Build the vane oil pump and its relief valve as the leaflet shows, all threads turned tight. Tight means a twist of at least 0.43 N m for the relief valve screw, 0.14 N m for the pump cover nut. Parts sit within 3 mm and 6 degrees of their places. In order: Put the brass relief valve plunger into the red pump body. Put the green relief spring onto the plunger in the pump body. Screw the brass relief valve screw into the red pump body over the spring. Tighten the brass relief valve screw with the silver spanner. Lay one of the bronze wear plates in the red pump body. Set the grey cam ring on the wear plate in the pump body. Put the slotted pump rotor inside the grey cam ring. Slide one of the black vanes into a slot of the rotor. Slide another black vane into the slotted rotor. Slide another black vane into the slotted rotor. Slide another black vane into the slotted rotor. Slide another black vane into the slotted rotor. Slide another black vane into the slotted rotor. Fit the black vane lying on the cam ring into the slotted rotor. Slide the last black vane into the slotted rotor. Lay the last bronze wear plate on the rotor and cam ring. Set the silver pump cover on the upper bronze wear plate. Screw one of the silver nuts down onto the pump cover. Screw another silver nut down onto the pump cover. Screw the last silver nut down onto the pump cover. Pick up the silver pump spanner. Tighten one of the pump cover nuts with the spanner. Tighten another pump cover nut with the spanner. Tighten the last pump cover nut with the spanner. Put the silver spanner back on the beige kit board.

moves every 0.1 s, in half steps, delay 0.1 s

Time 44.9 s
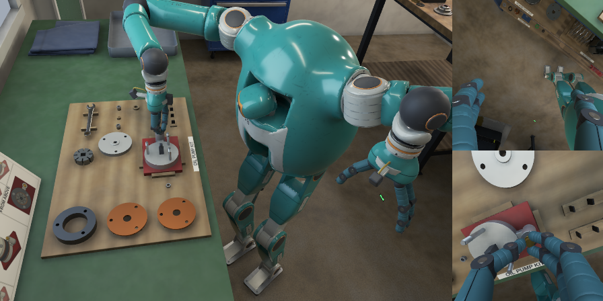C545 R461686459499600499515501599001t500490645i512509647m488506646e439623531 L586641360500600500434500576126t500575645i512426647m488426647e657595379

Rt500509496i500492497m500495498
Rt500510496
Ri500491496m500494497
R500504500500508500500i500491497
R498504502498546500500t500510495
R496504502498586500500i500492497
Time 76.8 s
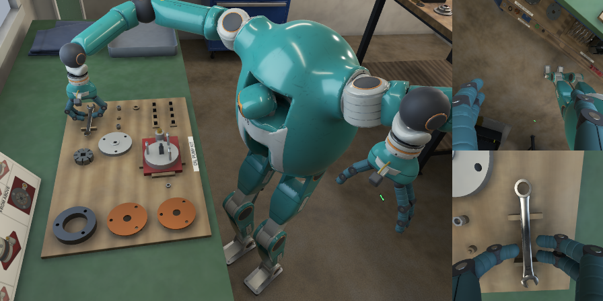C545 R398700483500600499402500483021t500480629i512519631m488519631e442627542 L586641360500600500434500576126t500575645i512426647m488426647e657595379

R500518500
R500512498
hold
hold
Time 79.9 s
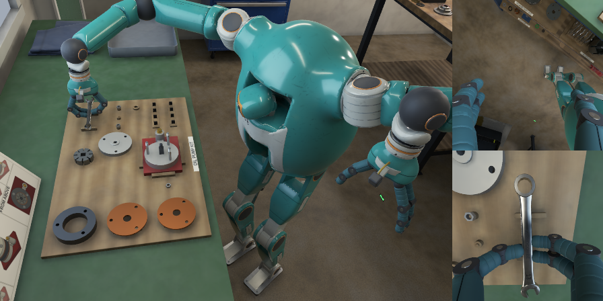C545 R402693483499600499405499469008t500487628i512512630m488512631e444623545 L586641360500600500434500576126t500575645i512426647m488426647e657595379

R566476498500442500500
R570480498500438500500
R570482498500436500500e516468524
R568482498500438500500e516470524
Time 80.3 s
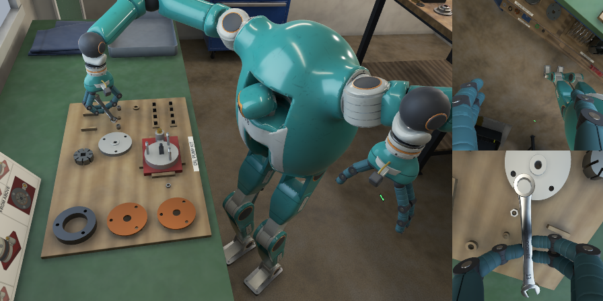C545 R416688483499600499428498431008t500487628i512512630m488512631e447617550 L586641360500600500434500576126t500575645i512426647m488426647e657595379

R570480498498438500500
R570482498500438500500
R568478498500438500500
R570480498500438498500
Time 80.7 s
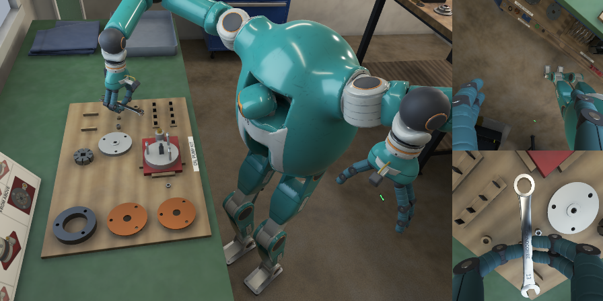C545 R431684482498600498466498406008t500487628i512512630m488512631e450613554 L586641360500600500434500576126t500575645i512426647m488426647e657595379

R568482498500438498500
R568486498498436500500
R570490498498436500500
R572496498500436500500
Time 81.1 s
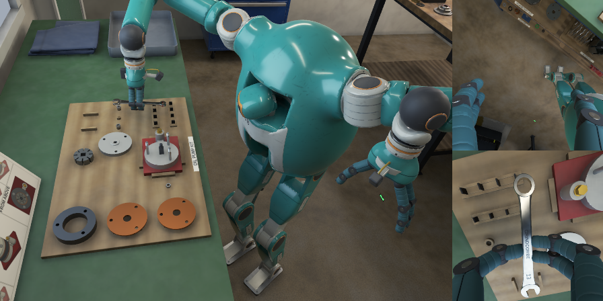C545 R446681482500600497513497401008t500487628i512512630m488512631e452610557 L586641360500600500434500576126t500575645i512426647m488426647e657595379

R572500496500436498500
R570500496500436498500
R566500498500438498500
R548500498500456500500e492518494
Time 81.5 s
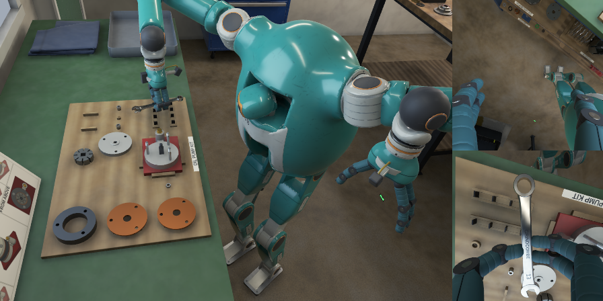C545 R462681481501600497557497418008t500487628i512512630m488512631e451611555 L586641360500600500434500576126t500575645i512426647m488426647e657595379

R526500498500476500500e490540498
R514500496500484498500e488570496
R518506492502482498500e480630478
R510494494498486502500e496678472
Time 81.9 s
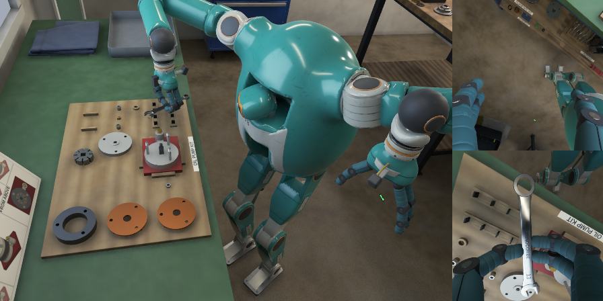C545 R466681480502600498570498429008t500487628i512512630m488512631e448626554 L586641360499600500434500576126t500575645i512426647m488426647e657595379

R504502506498498498500e514680474
R498500508e518622476
R500498502500500500500e510570474
Re504538478
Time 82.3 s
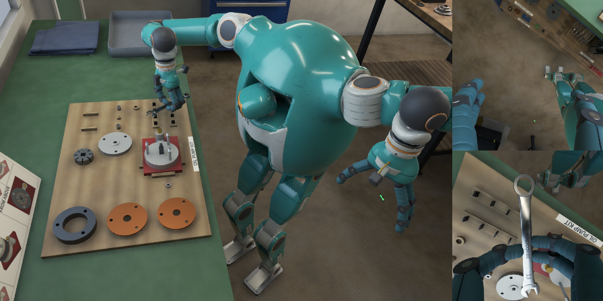C545 R467681481503600497571496430008t500487628i512512630m488512631e451655549 L586641360500600500434500576126t500575645i512426647m488426647e657595379

hold
hold
hold
R488500502500474502500e496464516
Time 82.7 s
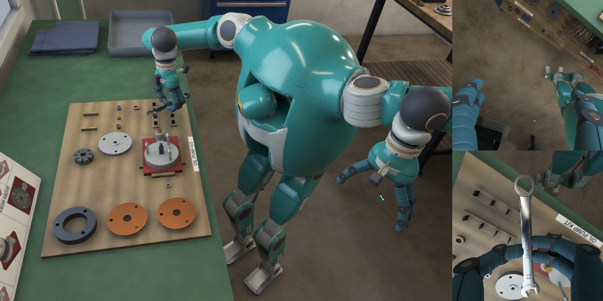C545 R467681481503600497571496430008t500487628i512512630m488512631e451656547 L586641360500600500434500576126t500575645i512426647m488426647e657595379

R476498502502448502500e490428530
R470498500502438500500t500509496m500490494e488412532
R470500500500438498500e494416526
R468500500500438500500e496426520
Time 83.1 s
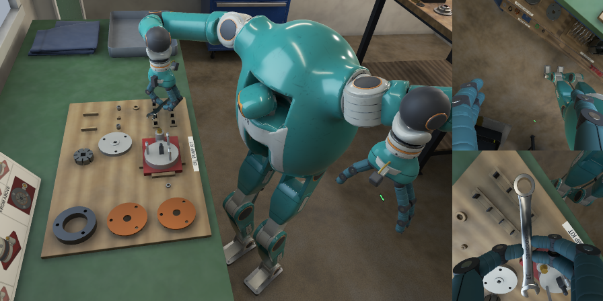C545 R461681481503600500594497465008t500486629i512512630m488511630e449640553 L586641360500600500434500576126t500575645i512426647m488426647e657595379

R468498500498438500500e500454512
R470500500498436500500
R470500500500436500500
R470502502500438502500
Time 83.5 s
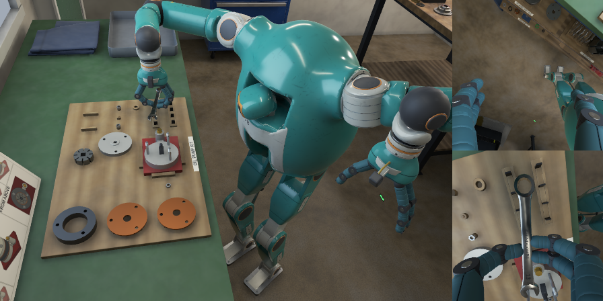C545 R455681481503600501599497511008t500486629i512512630m488511630e449634554 L586641360500600500434500576126t500575645i512426647m488426647e657595379

R472506500500440502500
R478514500500456500500
R486524500500474500500
R494532500
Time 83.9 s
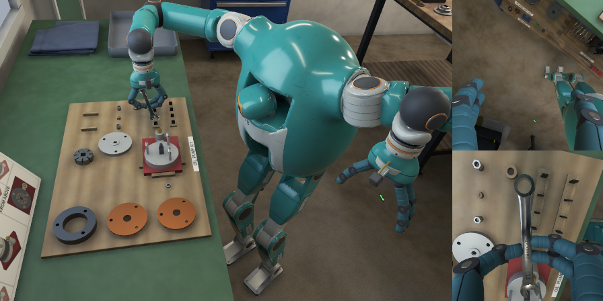C545 R450684481502600502591497542008t500486629i512512630m488511630e449636554 L586641360500600500434500576126t500575645i512426647m488426647e657595379

R500536500
R500524500500500500500
R500508500
hold
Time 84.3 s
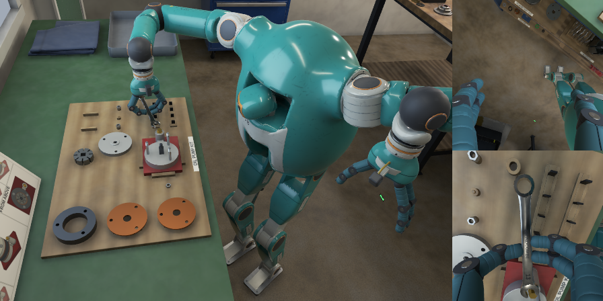C545 R450689481502600502590497544008t500486629i512512630m488511630e450638554 L586641360500600500434500576126t500575645i512426647m488426647e657595379

hold
R498506496500494502500
R498512494500490504500
R502510490
R506504490500498502500
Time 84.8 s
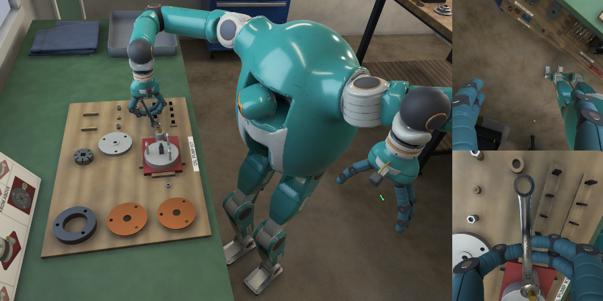C545 R449691481500600502588499547008t500486629i512512630m488511630e449640553 L586641360500600500434500575126t500575645i512426647m488426647e657595379

R510500488
R510500490
R506498494t500510494m500492496
hold
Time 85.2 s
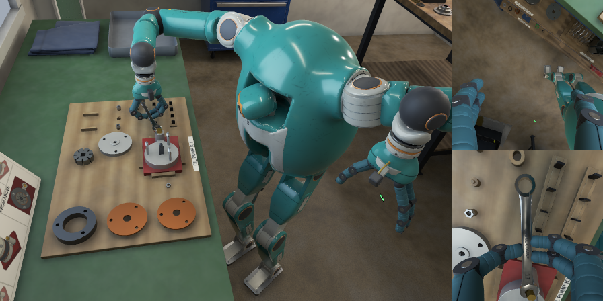C545 R451691479500600502588499547008t500486629i512512630m488511630e448642551 L586641360500600500434500576126t500575645i512426647m488426647e657595379

hold
R502500498
R502500498
R504500494
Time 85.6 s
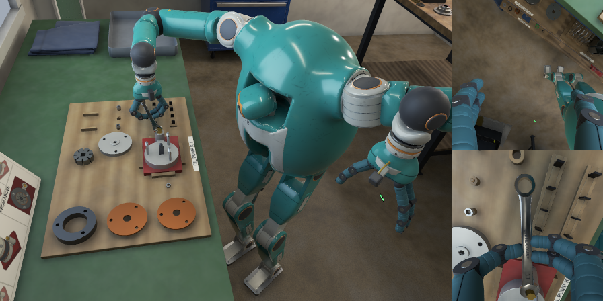C545 R451691478500600502588499547008t500486629i512512630m488511630e448642551 L586641360500600500434500576126t500575645i512426647m488426647e657595379

R508500492500502500500
R514500496500512500500
R518500504500522500500
R520500506500526500500
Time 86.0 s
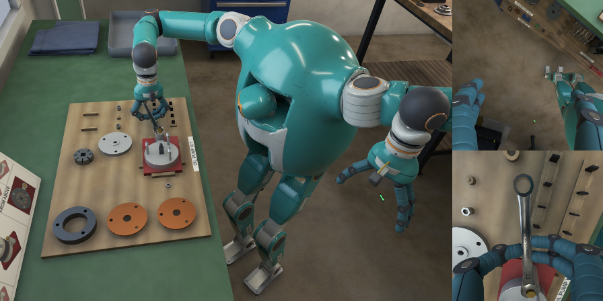C545 R453691478500600502592499540008t500486629i512511630m488511630e448642551 L586641360500600500434500576126t500575645i512426647m488426647e657595379

R522498506500528500500
R522498504500528500500
R520500504500526500500
R516500502500518500500i500493496
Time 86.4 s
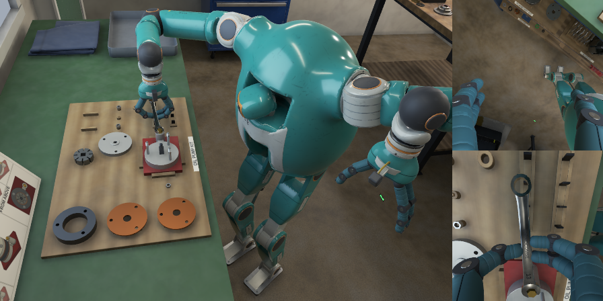C545 R456691479500600502598500521008t500486629i512510630m488511630e449642551 L586641360500600500434500576126t500575645i512426647m488426647e657595379

hold
hold
hold
R512500500500508498500
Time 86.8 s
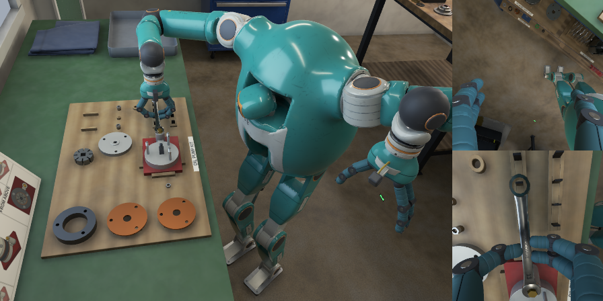C545 R457691479500600502598500518008t500486629i512510630m488511630e449642551 L586641360500600500434500576126t500575645i512426647m488426647e657595379

R518500500498516498500
R520500502498520500500
R520500500500518500500
R516500500500512500500t500511493i500495497
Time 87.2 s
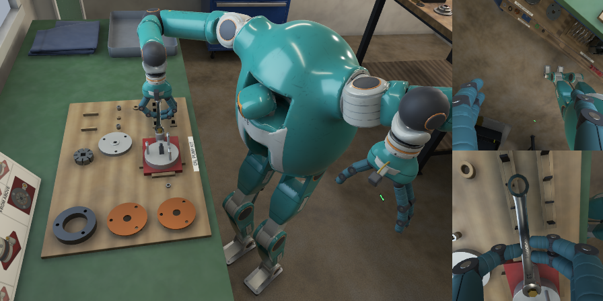C545 R459691480500600501600500505008t500485629i512510630m488511630e449643552 L586641360500600500434500576126t500575645i512426647m488426647e657595379

hold
hold
R512500498500506498500
R516500498500512498500
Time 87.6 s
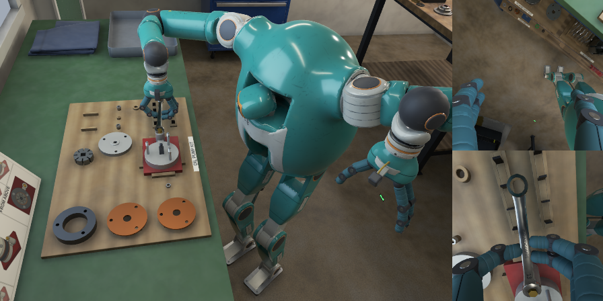C545 R460691480500600501600500502008t500485629i512510630m488511630e449643552 L586641360500600500434500576126t500575645i512426647m488426647e657595379

hold
R512500498500504500500
hold
hold
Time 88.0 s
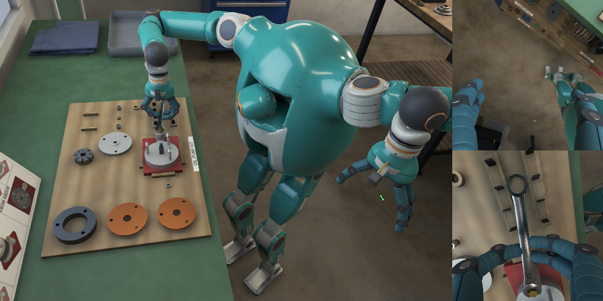C545 R461691480500600501600500497008t500485629i512510629m488511630e449643552 L586641360500600500434500576126t500575645i512426647m488426647e657595379

R500498498500486500500
R492498498500476500500
R492500498500482500500
R496500498
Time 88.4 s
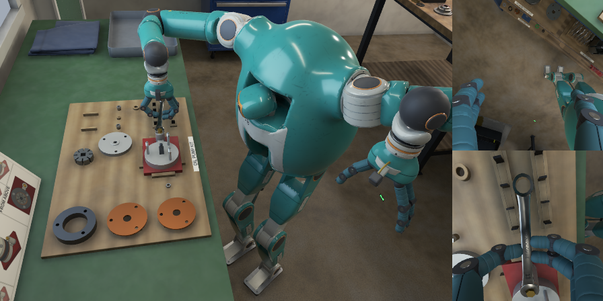C545 R460691479501600501600499508008t500486629i512511630m488511630e449643552 L586641360500600500434500576126t500575645i512426647m488426647e657595379

hold
hold
R498500510
R494498518
